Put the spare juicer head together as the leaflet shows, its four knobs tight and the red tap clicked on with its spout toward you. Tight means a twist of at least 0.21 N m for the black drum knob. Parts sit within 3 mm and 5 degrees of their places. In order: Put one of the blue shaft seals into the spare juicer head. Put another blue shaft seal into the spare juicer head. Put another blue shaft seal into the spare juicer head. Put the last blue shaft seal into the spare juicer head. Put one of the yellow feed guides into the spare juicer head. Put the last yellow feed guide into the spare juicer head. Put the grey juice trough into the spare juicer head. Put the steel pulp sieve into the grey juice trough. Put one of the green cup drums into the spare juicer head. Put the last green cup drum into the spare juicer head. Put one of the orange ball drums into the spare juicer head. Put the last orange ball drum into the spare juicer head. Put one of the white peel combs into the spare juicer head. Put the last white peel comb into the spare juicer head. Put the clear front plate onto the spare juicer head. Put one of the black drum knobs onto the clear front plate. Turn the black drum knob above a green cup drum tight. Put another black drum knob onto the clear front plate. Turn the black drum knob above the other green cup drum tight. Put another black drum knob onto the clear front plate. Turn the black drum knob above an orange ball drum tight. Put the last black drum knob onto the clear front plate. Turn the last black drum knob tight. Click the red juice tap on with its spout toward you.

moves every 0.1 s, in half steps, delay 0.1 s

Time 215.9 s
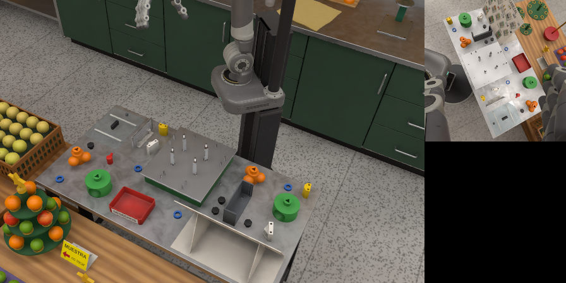C545 R465715619527584453421491440152t500408676i530590678m500590678r470590678e536693671

R503500500 B494500575
B494500574
B495500573
B495500568
R497500500 B495500561
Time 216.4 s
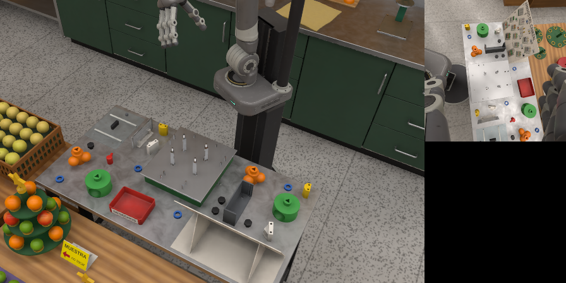C545 R487715598538584462441491420152t500408676i530590678m500590678r470590678e542693668

B496500553
B497500544
B497500533
R499500501 B498500520
B499500509
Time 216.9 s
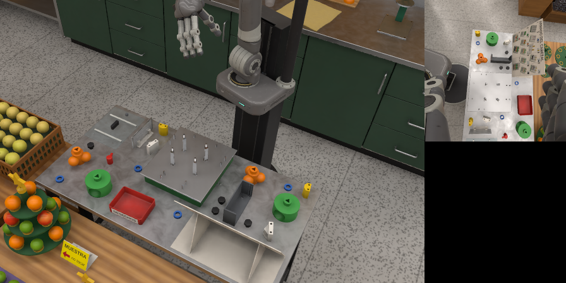C545 R502715589544584469454491412152t500408676i530590678m500590678r470590678e545693667

R496500501
hold
hold
hold
Ri500502499r500502499 B500500500
Ri500510495r500510495
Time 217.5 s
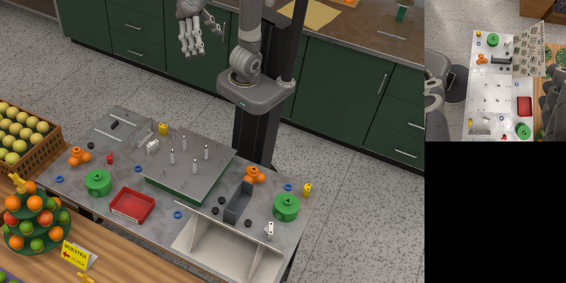C545 R502715589544584469454491412152t500408676i530590678m500590678r470590678e544693667

Ri500520490r500520490
Ri500523487r500523487
Ri500525484r500525484
Ri500516489r500516489
Ri500510491r500511491
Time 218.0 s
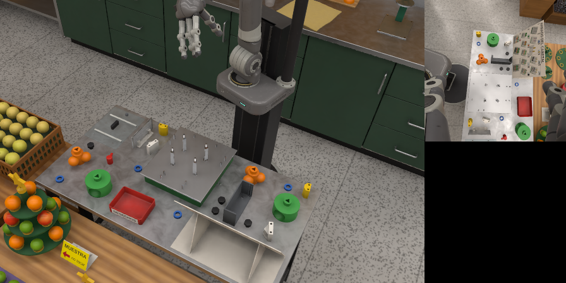C545 R502715589544584469454491412152t500407676i530618663m500590678r470618663e545693667

Ri500504496r500504496
hold
R492506500501502501500t500508500m500493500
R472520499503506506500t500512500m500488500
R451542498506510509500t500511500m500489500
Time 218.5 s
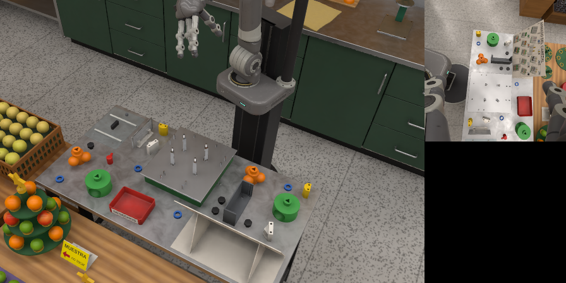C545 R500717589542585469453491412152t500411677i530625657m500586679r470624657e544693667

R431568495510512513500t500509499m500490499
R419584494511514514500t500508499m500489499
R417588494510516516500t500507500m500489500
R415588496511518517500t500507500m500488500
R415588496512518516500t500507500m500487500
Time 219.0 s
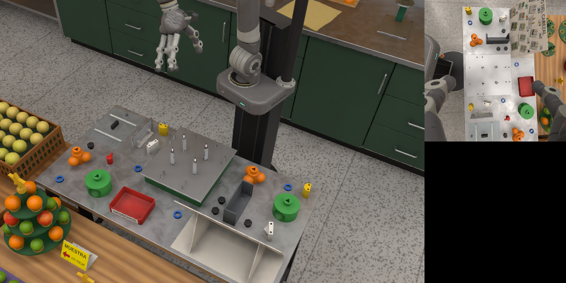C545 R480737588529592473443493418120t500425676i530625657m500568678r470625657e538694662

R414590494512518516500t500507500m500488500
R415590493512516516500t500508500m500488500
R419592494512516516500t500508500m500488500
R424596496512516516500t500509500m500488496
R427600496511514514500t500509499m500488490
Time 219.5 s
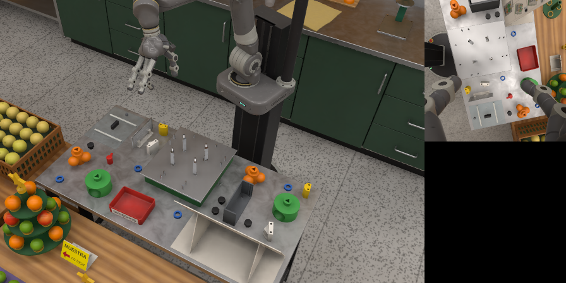C545 R456763587513597482431496428092t500435676i530625657m500550678r470625657e528696654

R431602495511514514500t500510500m500487484
R438608496511512512500t500510500m500490486
R445610495510510510500t500510500m500496493
R451612495508510509500t500511495m500498497
R458616496508508509500t500512490
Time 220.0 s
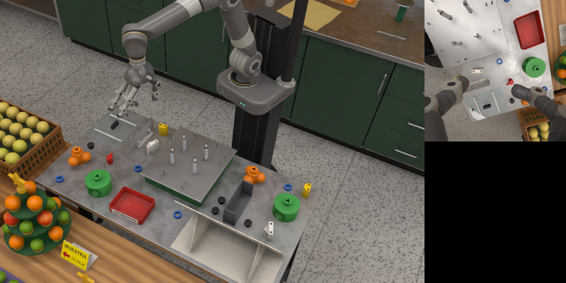C545 R438792587503600492424497436063t500448676i530625657m500534661r470625657e516702643

R463620497506506509500t500512485
R469622497504506507500t500511488m500499499
R476622498503506506500t500510497i500496504m500490496r500496504
R482622498501504504500t500499499i500500501m500500499r500501500
R489624500501502504500t500499496m500502500
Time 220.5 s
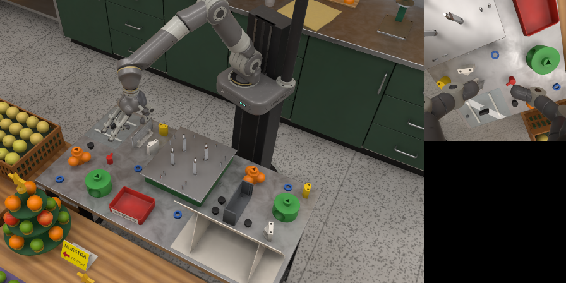C545 R429826586499600497420497440040t500465662i530624658m500529659r470624658e503712633

R494626500t500498497i500501499m500505502r500501499
R499626499t500500498i500501499
R501622499t500500499i500502498r500501499
R501612499r500502498
R501598499
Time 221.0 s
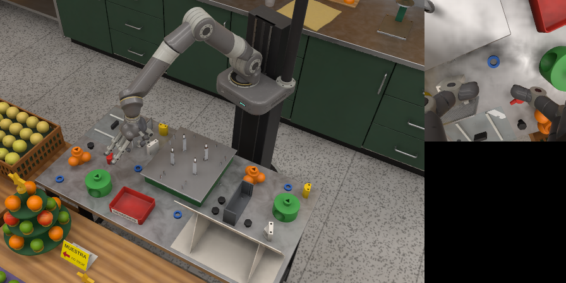C545 R428860586498600498419497441046t500464658i530623659m500533660r470623659e491725624

R501576499
R500552500i500503497r500503497
R500528500
R500510500
hold
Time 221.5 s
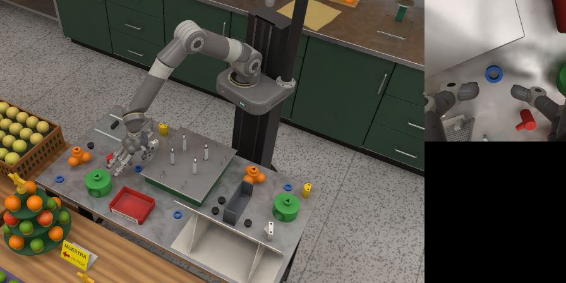C545 R428876586497600498419497441046t500464658i530622659m500533660r470622659e486732621

hold
R500520500500504500500
R500540500500508500500
R500548500500508500500
R500544500
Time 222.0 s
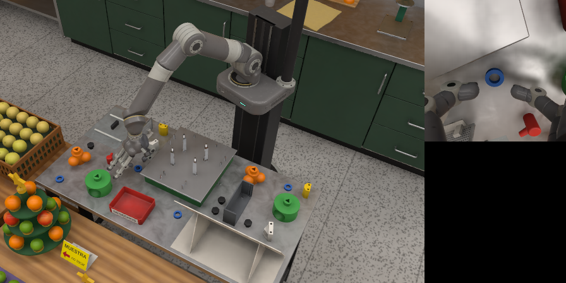C545 R428882586497600498417497444046t500464658i530622659m500533660r470622659e484737619

R501536501
R501526501
R500512500
hold
hold
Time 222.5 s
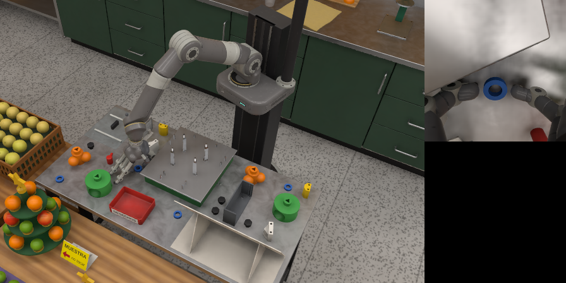C545 R428889586497600498417497445046t500464657i530622659m500533660r470622659e482741617

Rt500503501i500502498m500496500r500502498
Rt500510500m500488500
hold
Rt500505500i500503497m500495500r500503497
Rt500499500m500499499
Rt500500499i500501499m500496497r500501499
Rt500501499i500497502m500494497r500497502
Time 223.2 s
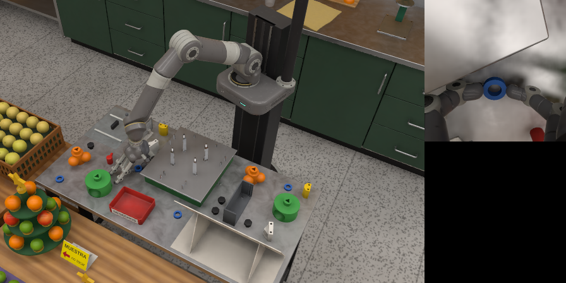C545 R428888586497600498417496445033t500470658i530621660m500526661r470621660e482741617

Rt500502499i500494504m500494498r500495504
Rt500503499i500494504r500494504
Ri500497502r500497502
Rr500498501
hold
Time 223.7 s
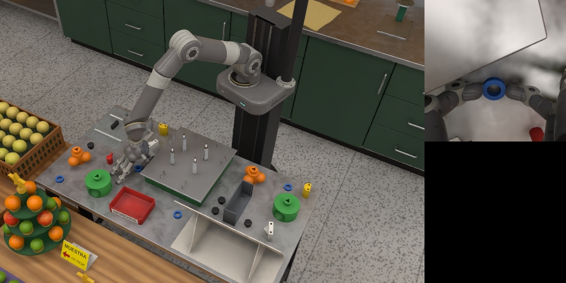C545 R428888586496600497417496445031t500470658i530611668m500525660r470611668e482740617

Ri500501499
hold
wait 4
R504500501
R504492501
R501472501
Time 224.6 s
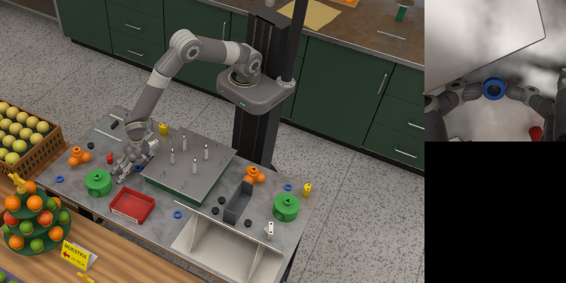C545 R428888586496600497417495445031t500470658i530608670m500525660r470608670e483739618

R500446500
R501414499
R510392499
R535390496501498499500
R562398493
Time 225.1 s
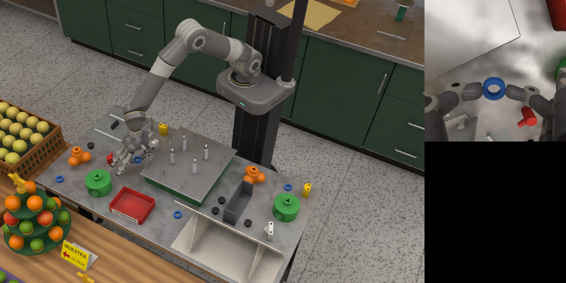C545 R430867586496600497417496445031t500470658i530606671m500525660r470606672e493724623

R588416487503498497500
R604430486503496497500
R608440488503496497500
R605442488504496496500
R592452489
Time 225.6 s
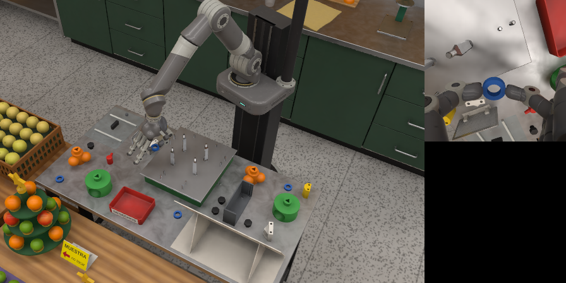C545 R456846582498600498419497442031t500470658i530606671m500525660r470606672e515707630

R575466491501498496500
R544494497
R516516499
R501518499
hold
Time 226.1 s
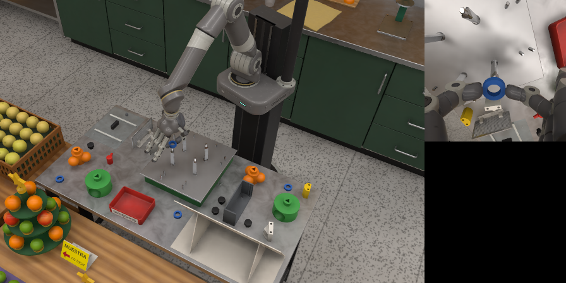C545 R469842581499600499419499441031t500470658i530606671m500525660r470606672e520705632

hold
hold
hold
R500516497
R497530497
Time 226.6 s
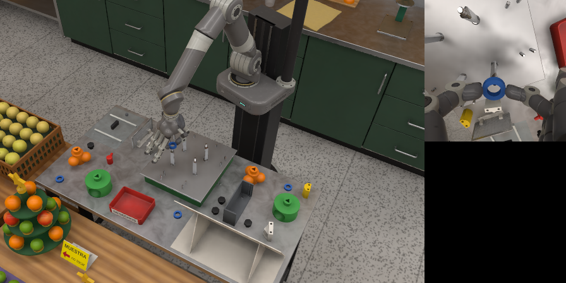C545 R469843581500600499419499441031t500470658i530606671m500525660r470606672e519705631

R497538497
R500538500499500501500
R501540501
R501546501497500503500
R500550500496500504500
